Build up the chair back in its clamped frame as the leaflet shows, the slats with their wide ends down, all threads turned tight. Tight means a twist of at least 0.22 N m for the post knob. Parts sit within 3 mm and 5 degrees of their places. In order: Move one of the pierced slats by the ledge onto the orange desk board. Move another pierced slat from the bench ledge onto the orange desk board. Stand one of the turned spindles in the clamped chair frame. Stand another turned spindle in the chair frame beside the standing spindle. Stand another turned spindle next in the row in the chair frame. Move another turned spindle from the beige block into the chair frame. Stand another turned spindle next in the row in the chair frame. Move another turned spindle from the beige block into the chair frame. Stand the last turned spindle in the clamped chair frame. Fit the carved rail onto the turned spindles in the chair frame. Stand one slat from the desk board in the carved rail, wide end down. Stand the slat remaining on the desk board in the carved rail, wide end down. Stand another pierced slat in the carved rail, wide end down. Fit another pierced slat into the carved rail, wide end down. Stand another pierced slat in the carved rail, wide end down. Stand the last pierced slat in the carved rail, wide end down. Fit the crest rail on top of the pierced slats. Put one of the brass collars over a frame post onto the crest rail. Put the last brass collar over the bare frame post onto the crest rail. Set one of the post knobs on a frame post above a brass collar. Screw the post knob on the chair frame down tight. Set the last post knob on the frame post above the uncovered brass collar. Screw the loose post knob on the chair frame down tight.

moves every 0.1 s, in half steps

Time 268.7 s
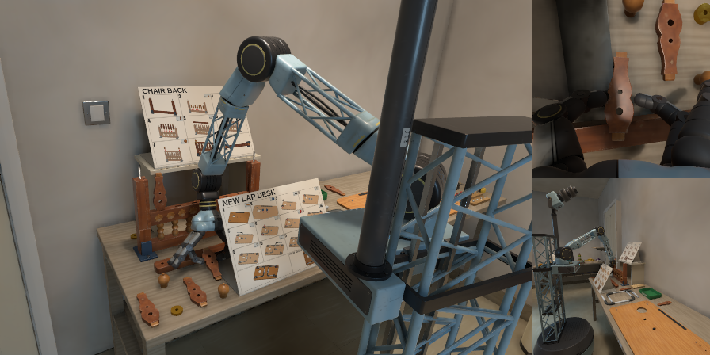C520 R460679509512591461412492453041t500466658i530625656m500530660r470626656e496512505

R503504499501500496500m500495500
Rt500506500m500495500
Rm500495500
Rt500501499i500499501m500497498
Rt500503498i500494505m500492496r500495504
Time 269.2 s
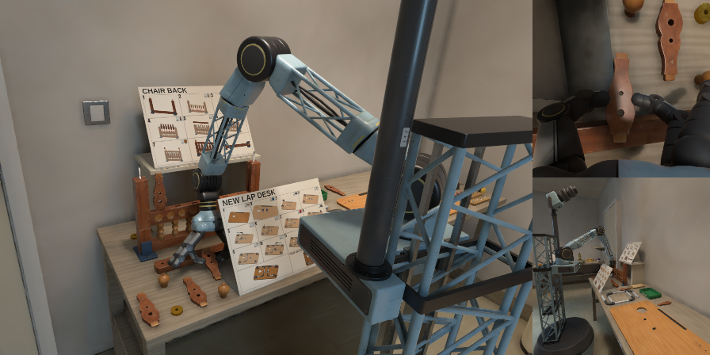C520 R460679509512592462412492453033t500470658i530625657m500526660r470626656e496512505

Rt500507496i500493506m500486493r500491508
Rt500509496i500493506m500486493r500488510
Rt500510496i500492506m500484493r500488510
Ri500492506r500488510
Ri500492506r500487510
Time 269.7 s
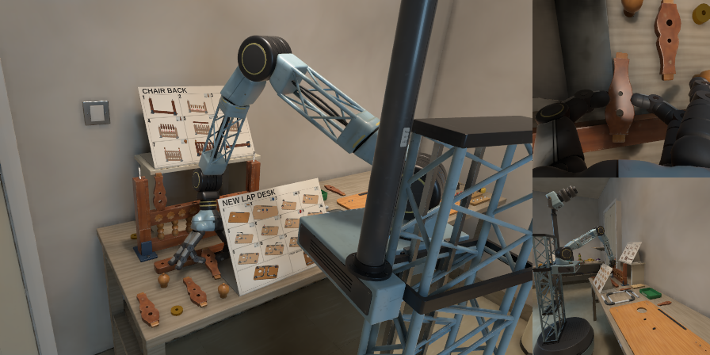C520 R459678509511592461412491453032t500469658i530613666m500525660r470622660e497512506

Ri500492505
Rt500511495i500498501r500494505
Ri500509494r500505496
Ri500509494r500506495
Ri500509493r500507494
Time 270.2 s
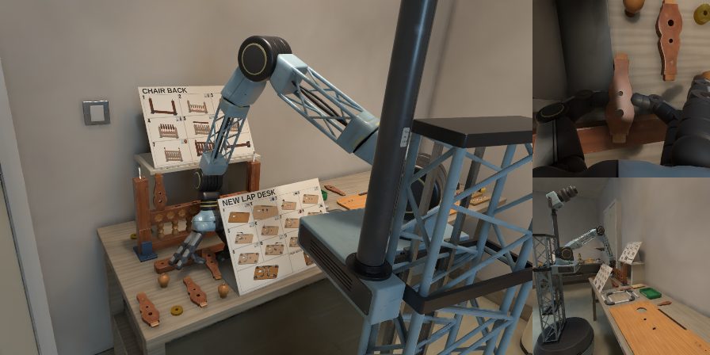C520 R460679509511592461412491453032t500470658i530616664m500526660r470625656e497512506

Rm500490496r500503497
Ri500504497r500497503
Rt500510496i500504497
hold
hold
hold
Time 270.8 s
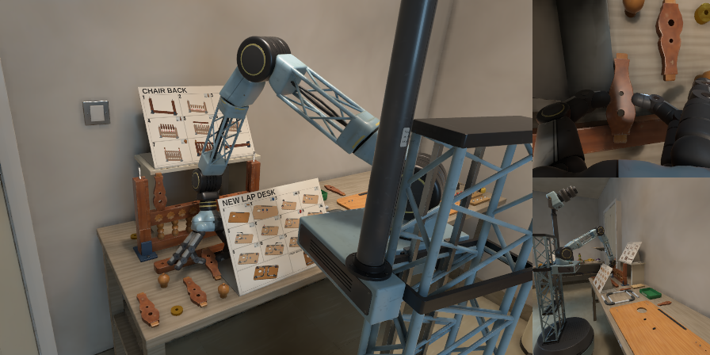C520 R460679509512592462412492453032t500471658i530618663m500527660r470626655e496512505

R499488504
R495474507
R495470507i500503497r500497503
R495474507r500499501
R498484506i500503497
